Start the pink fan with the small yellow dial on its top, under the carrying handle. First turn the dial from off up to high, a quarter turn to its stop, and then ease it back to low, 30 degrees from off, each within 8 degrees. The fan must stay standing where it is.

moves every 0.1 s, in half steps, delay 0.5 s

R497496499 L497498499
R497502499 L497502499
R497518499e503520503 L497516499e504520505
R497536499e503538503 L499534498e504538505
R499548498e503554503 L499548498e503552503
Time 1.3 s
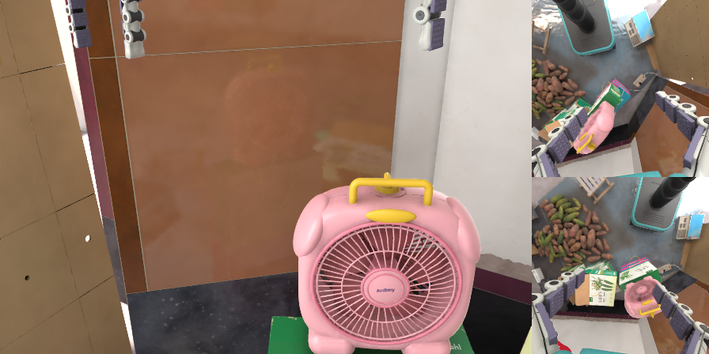C524 R542522347500600500426500568116e458429289 L442534430500600500426500568116e385428353

R499548498e503556501 L499548498e501556502
R499536498e503546501 L497538499e501546502
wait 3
L499498498
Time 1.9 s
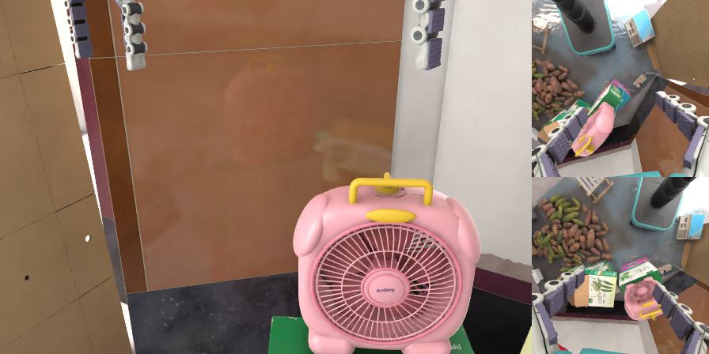C524 R542527347500600500426500568116e458434289 L442539430500600500426500568116e385433353

hold
hold
L526500504504496498500
L555504511507492497500
L594510521512486493500
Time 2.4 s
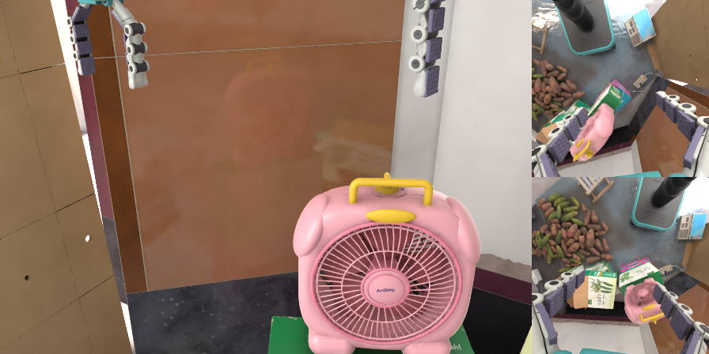C524 R542532347500600500426500568116e458439289 L442544430500600500426500568116e385438353

L620516527516482491487
L636518529518478490500
L641520529519478490475
L643520528519478488500
L643520530519478488486
L643522530519478488500
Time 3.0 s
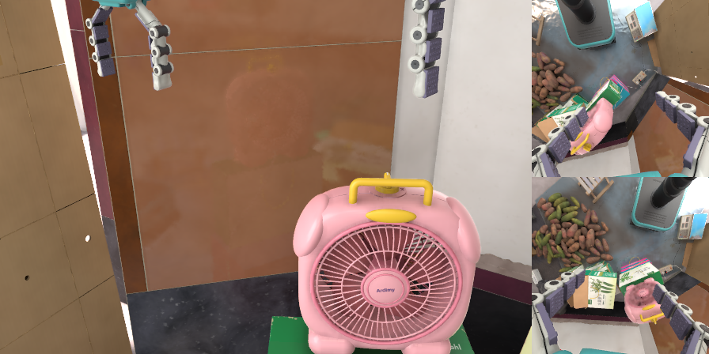C524 R542532347500600500426500568116e458439289 L449545432501600503424499565116e388439355

L641524531519476488488
L641526531519476488500
L641528529519478488488
L640530532519478490500
L639534530519478490488
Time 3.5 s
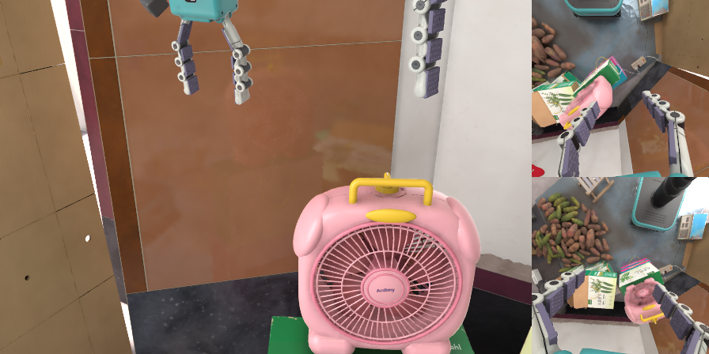C524 R542532347500600500426500568116e458439289 L480550439506598517414496551080e402445363

L637538531521478489500
L636544529521478487491
L634550530521478487500
L627556528519478488500
L611564526518480490500
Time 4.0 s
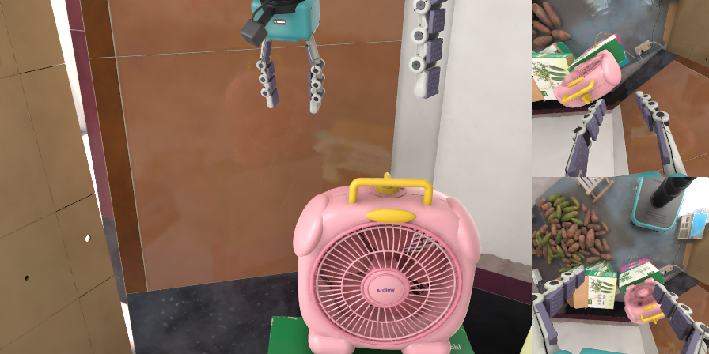C524 R542532347500600500426500568116e458439289 L509556445509595531407497536054e420457369

L592568522516482491500
L561566515514486492500
L534556509512488493500
L513536505
L503518501
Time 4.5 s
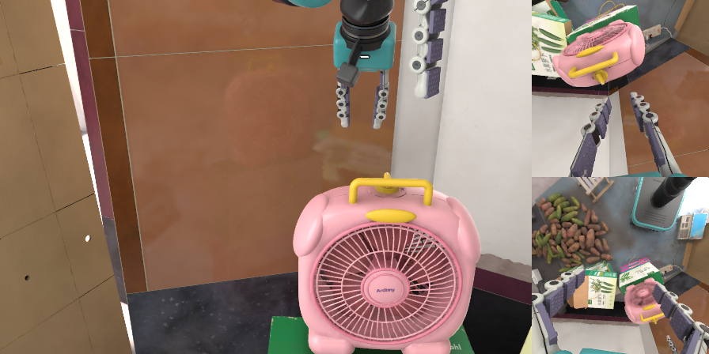C524 R543532347500600500426500568116e458439289 L537567451509589544402500520037e439479373

hold
hold
hold
hold
hold
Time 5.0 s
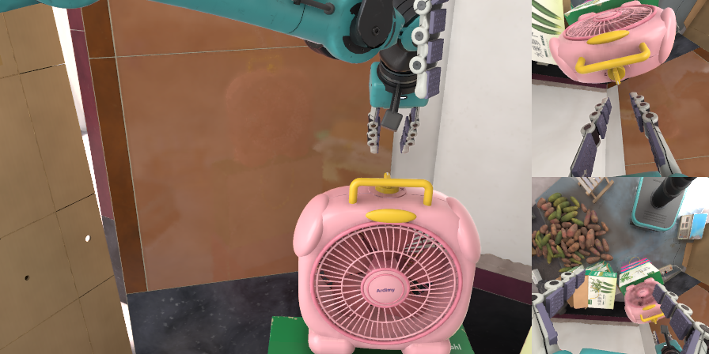C524 R543532347500600500426500568116e458439289 L548579454508585552401503511037e449500374

hold
L494492501
hold
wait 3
L496518502
L497542503
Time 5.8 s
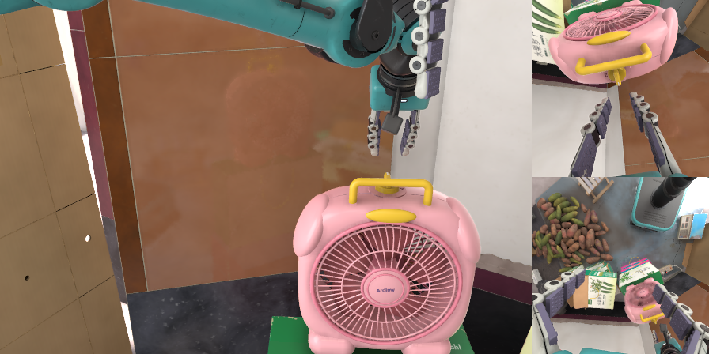C524 R543532347500600500426500568116e458439289 L548579454508585553401503511037e449501374

L497558503
L497556503
L496544502
L498530501
L497516499
hold
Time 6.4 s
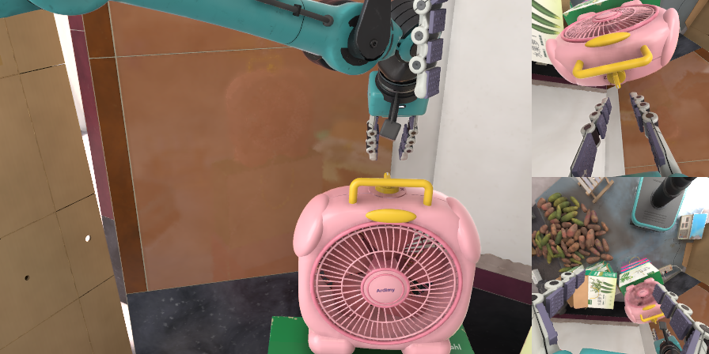C524 R542532347500600500426500568116e458439289 L548583454508585553401503511037e449502374

hold
L497496499499500498471
hold
hold
hold
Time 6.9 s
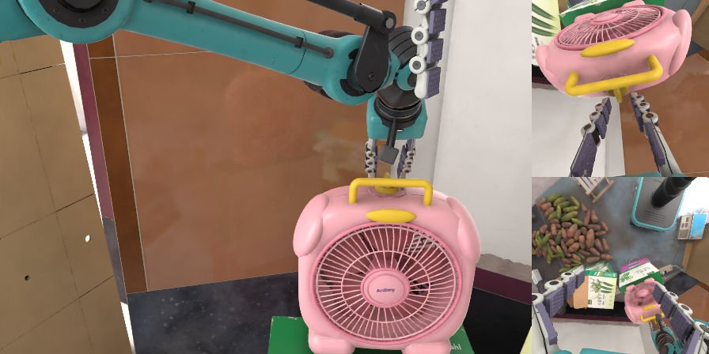C524 R543532347500600500426500568116e458439289 L548591455508585553401503511037e451508375

hold
hold
L496496500
hold
hold
